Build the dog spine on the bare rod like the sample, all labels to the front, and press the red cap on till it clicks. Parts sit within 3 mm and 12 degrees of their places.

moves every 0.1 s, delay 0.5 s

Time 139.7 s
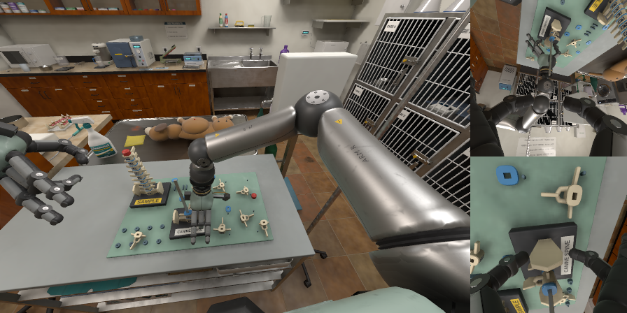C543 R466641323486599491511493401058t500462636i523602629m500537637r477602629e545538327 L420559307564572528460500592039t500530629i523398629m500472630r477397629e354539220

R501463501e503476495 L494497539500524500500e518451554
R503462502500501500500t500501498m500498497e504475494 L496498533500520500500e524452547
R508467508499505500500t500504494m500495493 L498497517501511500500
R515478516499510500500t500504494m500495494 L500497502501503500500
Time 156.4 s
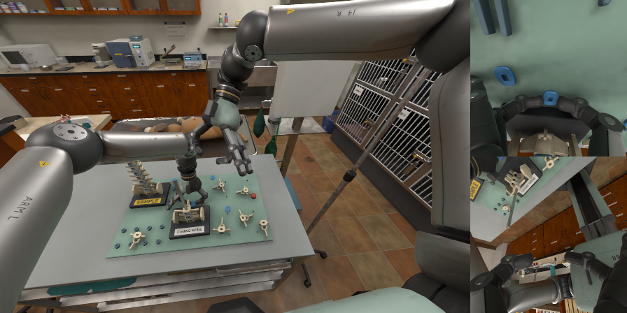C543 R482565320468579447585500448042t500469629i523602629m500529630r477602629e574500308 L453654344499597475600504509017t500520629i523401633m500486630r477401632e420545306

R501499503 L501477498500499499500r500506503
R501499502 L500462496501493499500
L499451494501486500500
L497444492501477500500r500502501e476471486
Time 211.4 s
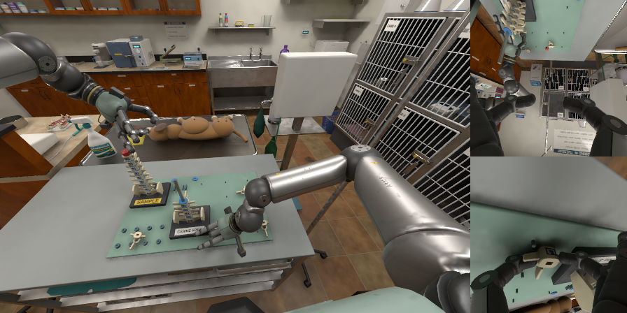C543 R486653315461589525416477452027t500476628i523598633m500520629r477595636e583571322 L434565359577564498502500600038t500529628i523398629m500473630r477397629e381517276

R499468499i500496503m500494499r500496503e494475506
R497453500499501499500t500504499m500497500r500497502e490466509
R495443502498501499500t500503499i500499500m500498500r500501499e488457507
R492440503498500498500i500504497m500496499r500505496e486452506
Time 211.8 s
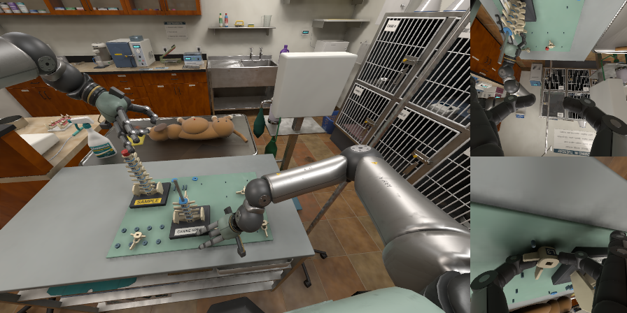C543 R486653315461589525416476452027t500476628i523591638m500520629r477590639e583571321 L434565359577564498502500600038t500529628i523398629m500473630r477397629e381517276

R489440504498500498500t500504498m500495498r500506496e487444502
R485440504498499499500i500505496m500494498r500506496e486443497
R483443503499498499500i500504497m500495498r500504497e487443492
R480443504500498500500t500503499i500505497m500497499r500503498e487450490
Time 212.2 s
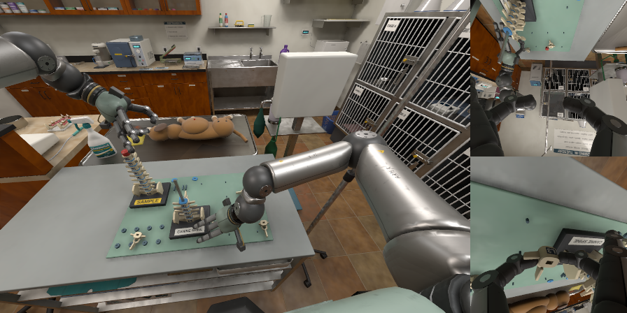C543 R484637315461589524416476452026t500477629i523587641m500521630r477587641e581562324 L434565359577564498502500600038t500529628i523398629m500473630r477397629e381517276

R476444504500497500500i500506496r500504497e485462491
R472448506501496501500i500507495r500506496e482466490
R468451509502496501500r500505496e480463487
R466460510502496502500i500504497e477472489
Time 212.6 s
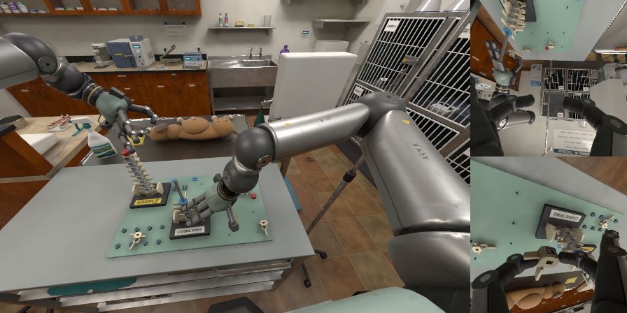C543 R479611317462590521416476452026t500477629i523587641m500521630r477588640e575538325 L434565359577564498502500600038t500529628i523398629m500473630r477397629e381517276

R468471510502496502500
R476489508502496502500
R487504505
R496507502
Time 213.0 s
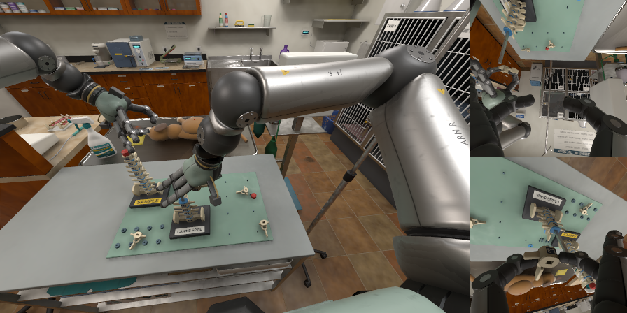C543 R467587320461590520418476448026t500477629i523590639m500521630r477590639e568518320 L434565359577564498502500600038t500529628i523398629m500473630r477397629e381517276

hold
hold
hold
hold
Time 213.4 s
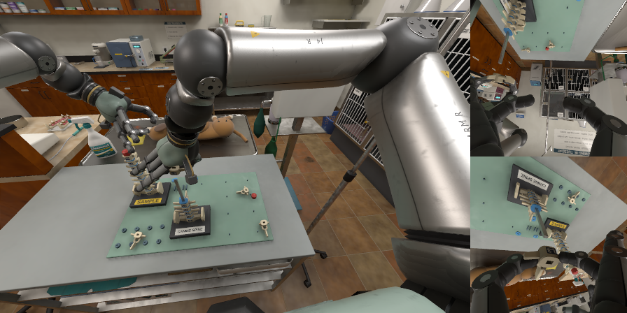C543 R455579324459589519422476442026t500477629i523591639m500521630r477589640e560510317 L434565359577564498502500600038t500529628i523398629m500473630r477397629e382517276

hold
hold
R502500499
hold
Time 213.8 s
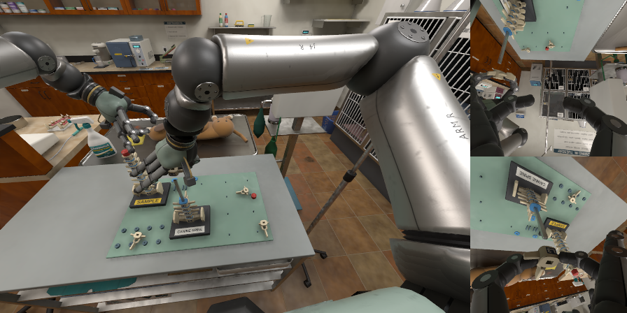C543 R454580324458589520422476442026t500477629i523591639m500521630r477589640e558511318 L434565358577564498502500600038t500529628i523398629m500473630r477397629e381517276

R502499499
hold
hold
R501501498497500496500
R500504497494499493500
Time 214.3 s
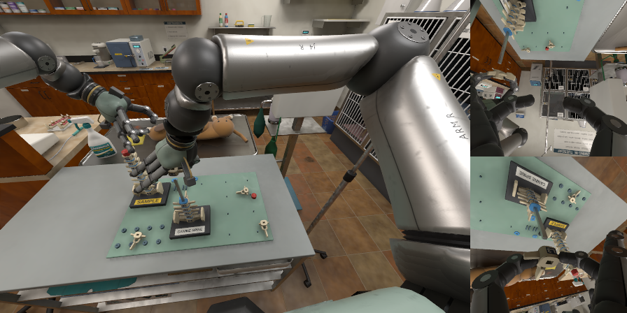C543 R454580324458589520422476442026t500477629i523591639m500521630r477589640e558511318 L434565359577564498502500600038t500529628i523398629m500473630r477397629e382517276

R499506497493499492500
R499507498493500492500
R500508498
R501508498499500498500
R503508499
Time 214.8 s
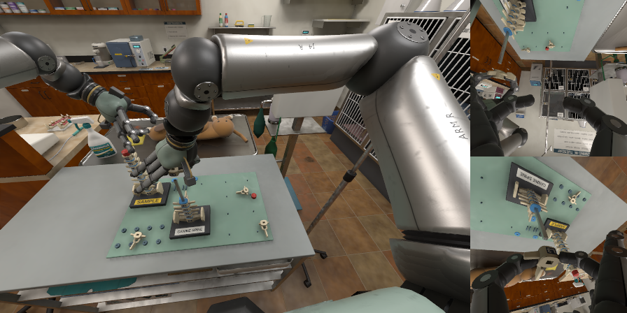C543 R454580324460590518421477443026t500477629i523591639m500521630r477589640e557511318 L434565359577564498502500600038t500529628i523398629m500473630r477397629e381517276

R503508499
R502505499
hold
hold
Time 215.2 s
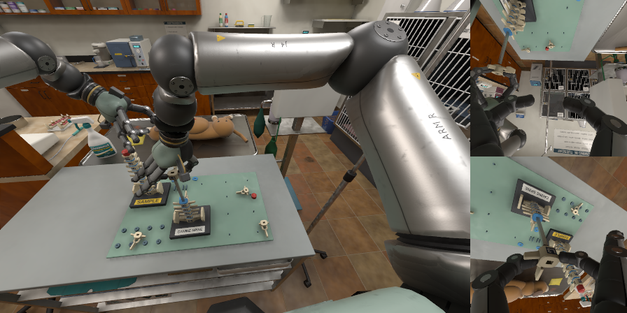C543 R454584323470595509420480444026t500477629i523591639m500521630r477589640e550511318 L434565359577564498502500600038t500529628i523398629m500473630r477397629e382517276

hold
R501515500506501505500i500504497m500497500r500506496
R501532500512503509500e510516508
R502543500517505512500
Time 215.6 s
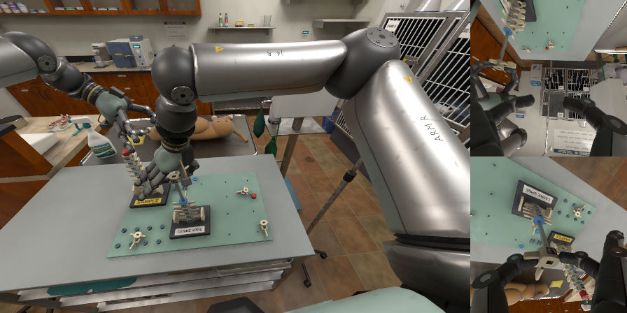C543 R454587323470595509419480444026t500477629i523591639m500521630r477589640e550513319 L434565359577564498502500600038t500529628i523398629m500473630r477397629e382517276

R502546500519505514500i500504497r500504497
R501542499513503510500
R501532500t500501499i500503498m500497499r500501499
R501517500i500499500m500499500r500499500
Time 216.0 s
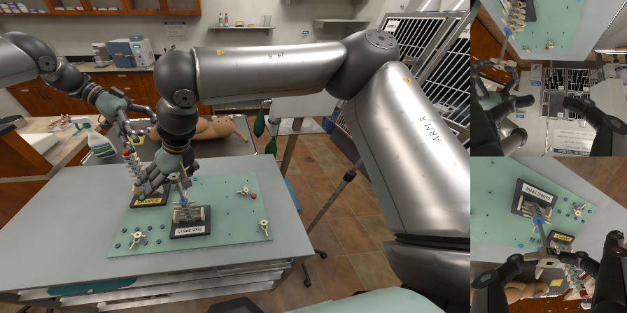C543 R454590323468594513420480444027t500477629i523591639m500521631r477589640e551515320 L434565359577564498502500600038t500529628i523398629m500473630r477397629e382517276

Rt500499500i500498501m500500499r500499501
Rm500501500
Rt500498501i500497502
Rt500498500m500501500
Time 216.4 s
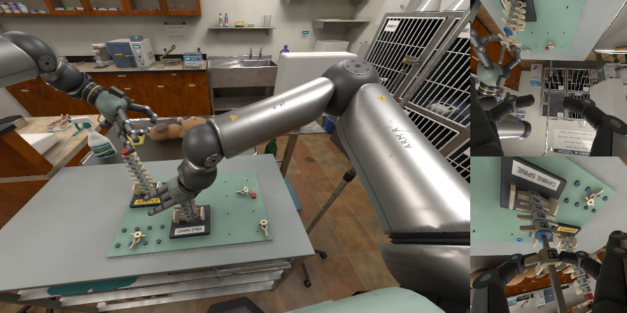C543 R453608324455582536419480445027t500477629i523593637m500522631r477595636e551525324 L434565359577564498502500600038t500529628i523398629m500473630r477397629e382517276

Rt500496500m500503500
R501499499t500493500i500503498m500507499r500504497
Ri500509494m500506499r500506495
Ri500511492m500503499r500505496
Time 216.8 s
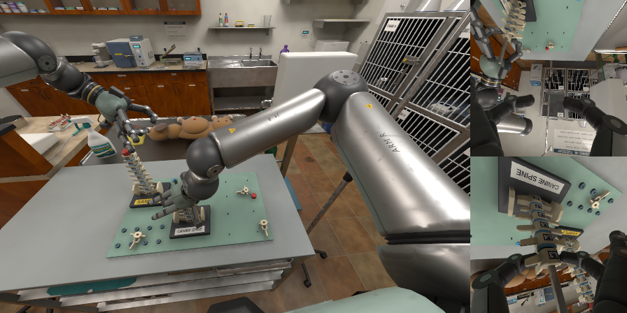C543 R454613324454581536419480444029t500477628i523592638m500523631r477592638e551528325 L434565359577564498502500600038t500529628i523398629m500473630r477397629e382517276

Ri500509493r500504496
Ri500505495r500504497
Ri500503497r500504496
Rr500507494
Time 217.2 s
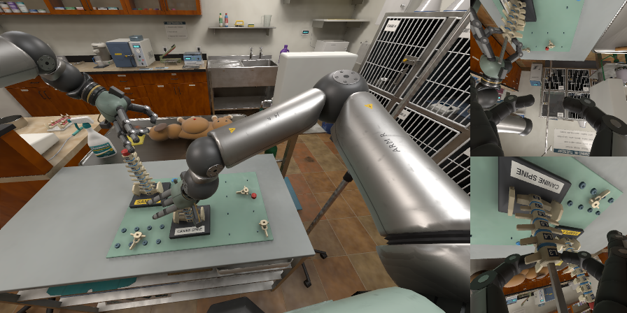C543 R453613324454581536419480444035t500474629i523590639m500526631r477594637e551528325 L434565359577564498502500600038t500529628i523398629m500473630r477397629e382517276

Rr500504496
Ri500503498r500504496
Rr500502498
R501497499i500504497
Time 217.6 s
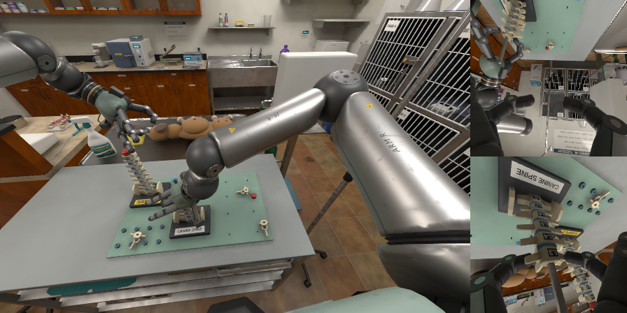C543 R453613324454581536419480444042t500469629i523601631m500529630r477597634e551528325 L434565359577564498502500600038t500529628i523398629m500473630r477397629e382517276

R501486499i500502498e502489497
R500472501501499500500
R494462509503494501500
R487458519506489503500t500503500m500499500
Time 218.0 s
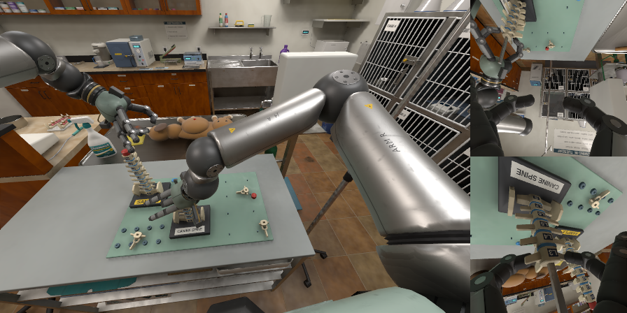C543 R453613324454581536419480444043t500469629i523599632m500529630r477601631e551528325 L434565359577564498502500600038t500529628i523398629m500473630r477397629e382517276

R482464529507484504500t500502500
R478476536507480503500t500505499i500502499m500494498r500498502e515505502
R476498542505478501500t500501500i500503497m500499500r500500501e504514505
R475515546504477498500
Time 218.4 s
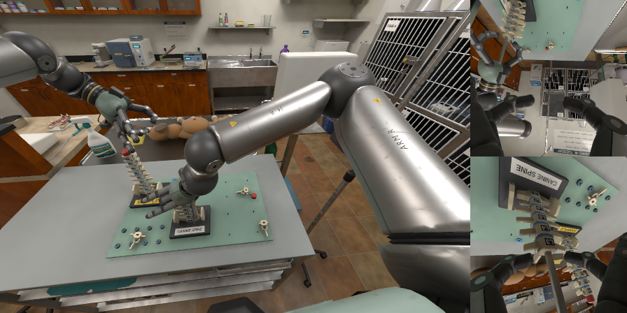C543 R453607324454581536420480444043t500469629i523601631m500529630r477603629e552524323 L434565358577564498502500600038t500529628i523398629m500473630r477397629e382517275

R478530546503478496500t500505499i500499501m500493498r500499501
R483539543503480495500t500500501i500501499m500499501r500500499
R492545540502482494500t500501500i500500501m500497500r500501499
R502547538502484493500i500501499m500502502
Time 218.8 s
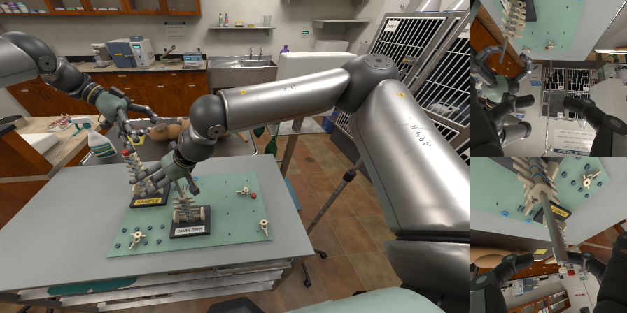C543 R445592336444576532435484426039t500471629i523600631m500528630r477603629e559522323 L434565359577564498502500600038t500529628i523398629m500473630r477397629e381517276

R514548535502486492500r500504497e472519499
R523547531502488492500r500503497
R526546527502490493500i500502498r500502498
R524546522501491494500
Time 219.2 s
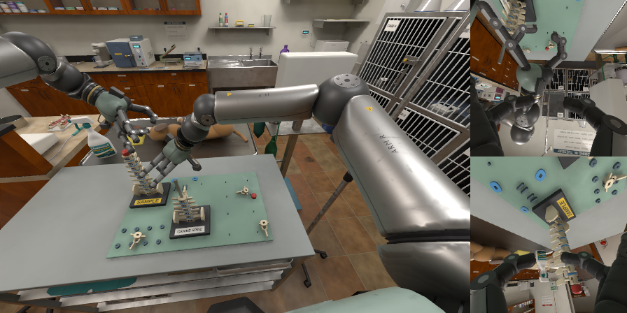C543 R436604356440579517462490408032t500474628i523602630m500523629r477601630e551531325 L434565358577564498502500600038t500529628i523398629m500473630r477397629e382517275

R517538515501494496500
R509529507
R504515501501500499500
hold
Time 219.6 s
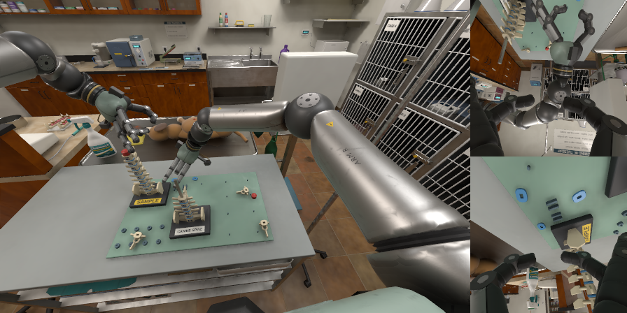C543 R439623370447584506480495402034t500473629i523601631m500525631r477602630e540540325 L434565358577564498502500600038t500529628i523398629m500473630r477397629e382517275

hold
R502499499
R502501499
R501510499500498500500
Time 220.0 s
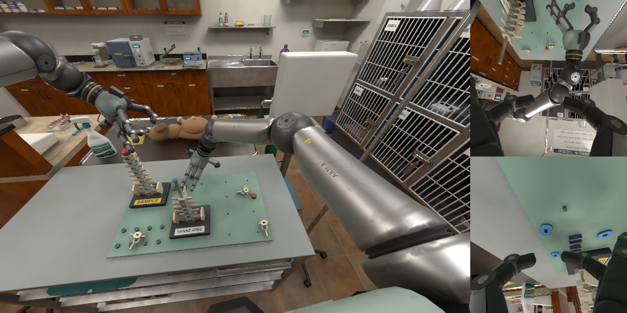C543 R447642378453588501492497400034t500473629i523601631m500525631r477603629e534550325 L434565358577564498502500600038t500529628i523398629m500473630r477397629e382517275

R500518500500496500500
R500521500
R501519499t500502501i500502498m500498500
R501511498t500505501m500495500
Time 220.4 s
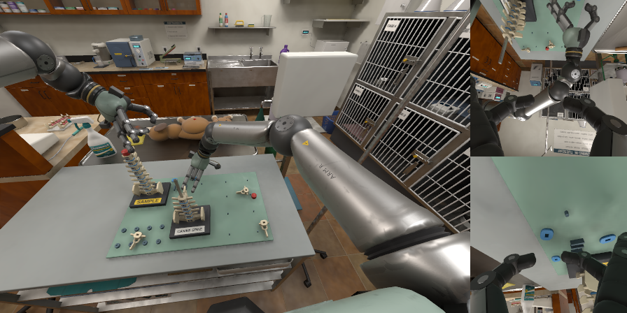C543 R448645379453588502491498400034t500473629i523601631m500525631r477603629e534551325 L434565358577564498502500600038t500529628i523398629m500473630r477397629e382517275

R502503498t500505500
Rm500495500
Rt500503500m500495500
Rm500495500
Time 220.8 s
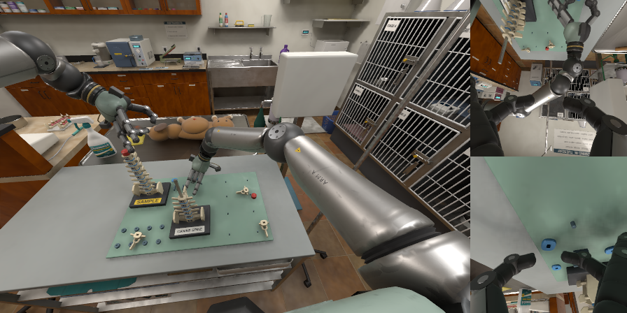C543 R447652379453589500495497400034t500473629i523601631m500525631r477603629e530557324 L434565358577564498502500600038t500529628i523398629m500473630r477397629e382517275

Rt500503500m500495500
Rt500504500m500495500
Rm500495500
Rt500504500m500495500
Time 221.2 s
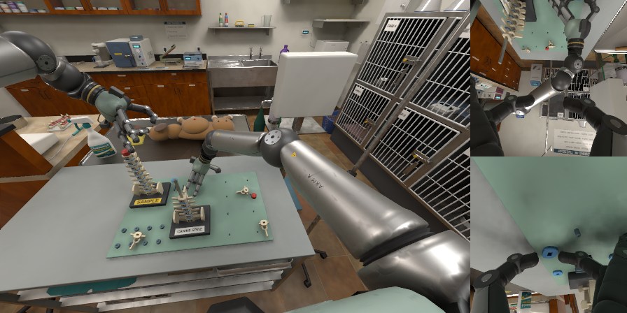C543 R447654379453588499495496400025t500477629i523602630m500520631r477603629e529559323 L434565358577564498502500600038t500529628i523398629m500473630r477397629e382517275

Rt500501499m500497498r500499501
Rt500503497i500497502m500494496r500494505
Ri500494505
Rt500504497i500492506m500492496r500494505
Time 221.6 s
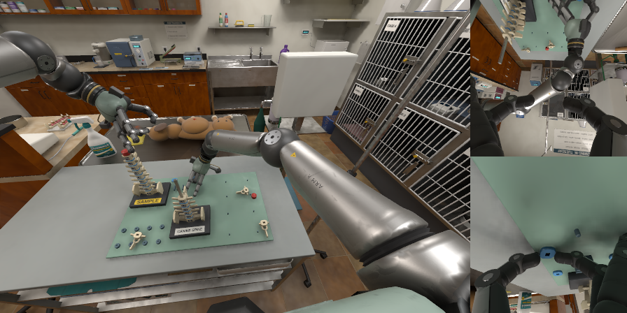C543 R447654379453589499494496400017t500480629i523602630m500515631r477603629e529559323 L434565358577564498502500600038t500529628i523398629m500473630r477397629e382517275

Rt500505498i500492507m500493497r500494505
Ri500492506r500494505
Ri500492506r500493505
R501500500
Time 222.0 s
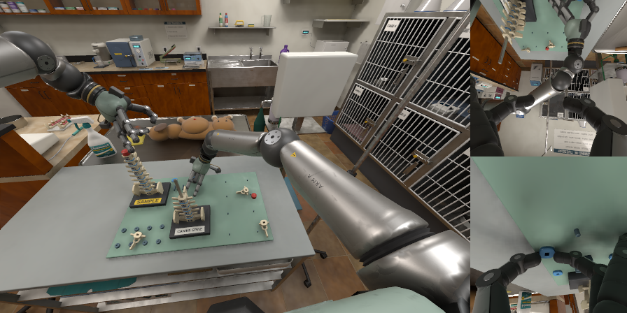C543 R447654379453588499495496400016t500480630i523602630m500514632r477602630e529559323 L434565358577564498502500600038t500529628i523398629m500473630r477397629e382517275

R502487499
R504470498503500500500r500497502
R512454492502499499500r500496502
R519445485501498497500t500503498i500503498m500494497r500497501
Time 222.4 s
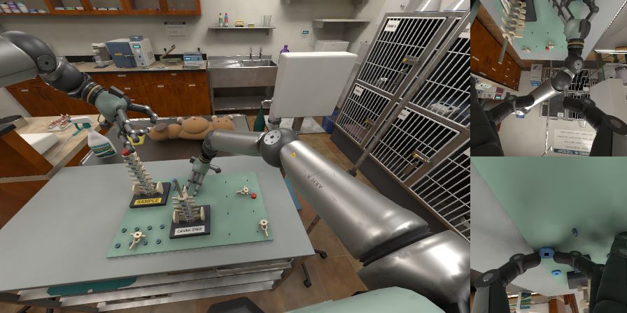C543 R447654379453589498495495400016t500480630i523599632m500514631r477595636e528559323 L434565358577564498502500600038t500529628i523398629m500473630r477397629e382517276

R524443479500497496500i500506496r500500499e528452501
R526444475500496496500i500507495r500502499e527452497
R525449470500495496500t500504498e527458494
R524452465499495497500i500503498m500493496r500499501e527461491
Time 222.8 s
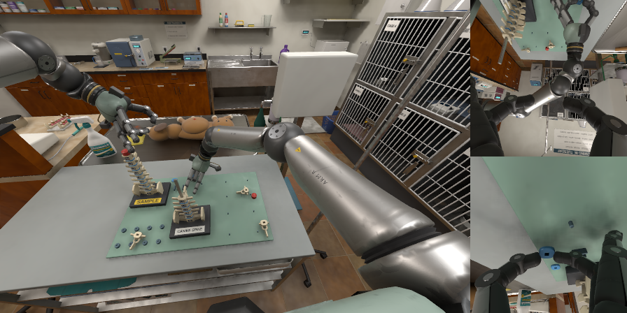C543 R448648378454589499495496400016t500480630i523589640m500514632r477589639e532554324 L434565358577564498502500600038t500529628i523398629m500473630r477397629e382517275

R521455460499494498500i500501499r500497502e528465489
R518457455499493499500
R513459452499493500500r500497502
R506460451499494501500i500497502
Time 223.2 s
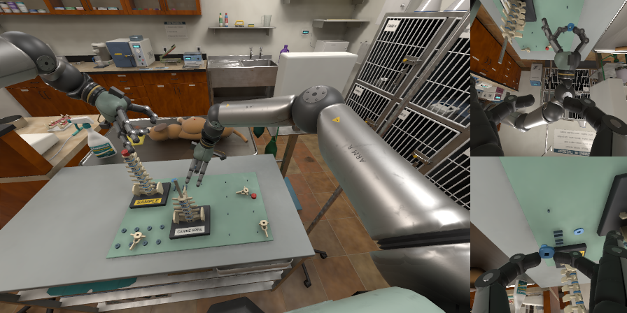C543 R457624371458591499499498400016t500480630i523591639m500514631r477587640e546533325 L434565358577564498502500600038t500529628i523398629m500473630r477397629e381517275

R495461451498495502500
R485463453498495503500i500495503
R478468458498496504500
R476475463499498504500i500498501r500500499e491491496
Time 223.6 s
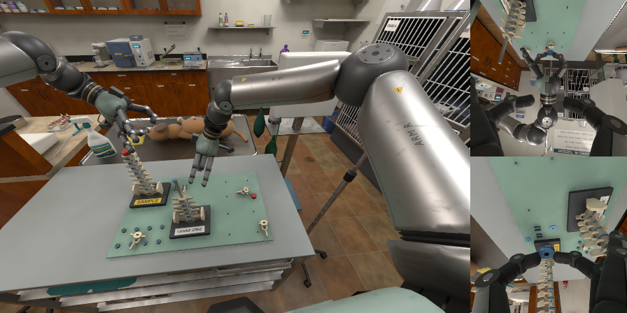C543 R465604354461592495508499400016t500480630i523592638m500514631r477586641e560516320 L434565358577564498502500600038t500529628i523398629m500473630r477397629e382517275

R482491474499499503500i500499500m500494497r500502499e490496499
R490504484499499502500t500503498i500500499m500495497r500503498
R496507493i500502499r500504497
Ri500503498r500504498
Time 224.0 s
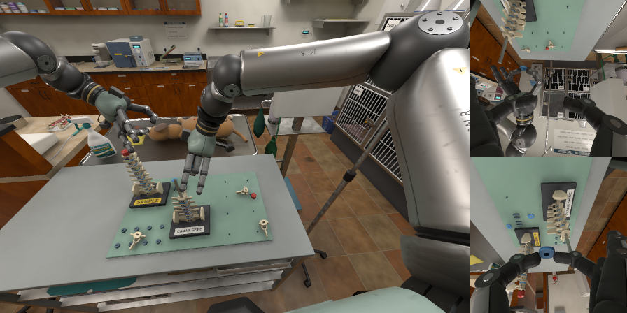C543 R463587334459591492516498401016t500480630i523589640m500514631r477584643e566508315 L434565358577564498502500600038t500529628i523398629m500473630r477397629e381517276

Ri500503498r500504498
R502499498
Ri500502499r500502498
R501501500502499501500
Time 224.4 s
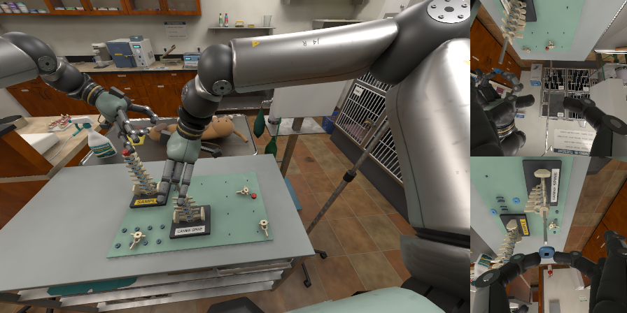C543 R455582322455589490518498402016t500480630i523586641m500514631r477586641e563506315 L434565359577564498502500600038t500529628i523398629m500473630r477397629e382517276

R500503502505497501500
R500506501504498500500t500503499r500500499
R501507499
R502508499
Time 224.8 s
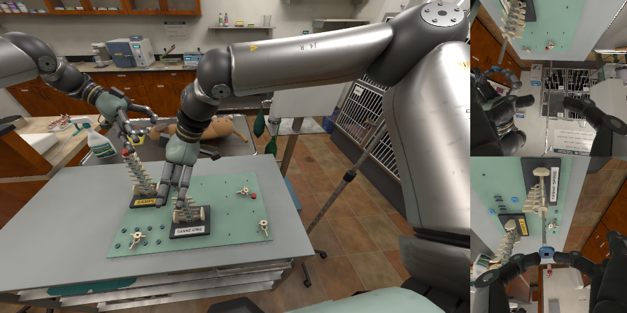C543 R454583321455588489519497402016t500480630i523589639m500514631r477590639e563507315 L434565358577564498502500600038t500529628i523398629m500473630r477397629e381517276

R502507499
hold
R501501499
hold
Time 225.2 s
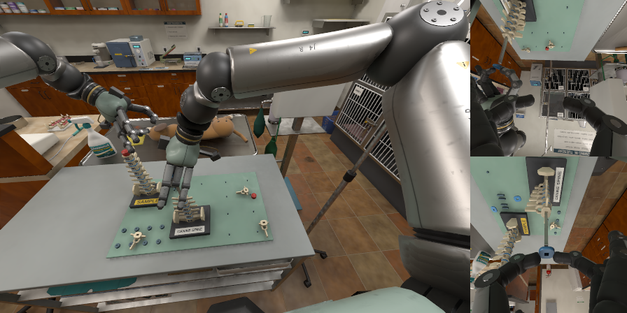C543 R454584322454589492521502402016t500480630i523591638m500514631r477591638e562507315 L434565359577564498502500600038t500529628i523398629m500473630r477397629e381517276

hold
R502510499500500501500
R502523499500500503500
R502534499499500504500
